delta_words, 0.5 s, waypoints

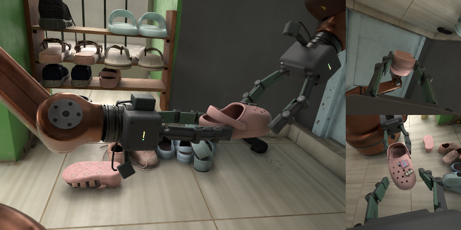R 199 181 500, -62 74 -26, -37 2 93, 95. L 93 197 458, 93 10 36, -37 2 93, 63. Camera 462, 3 37 93, 100 -9 0

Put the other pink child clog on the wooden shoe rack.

R right 43 up 50 away 18 L left 25 down 6 away 32 ccw 5 close 14
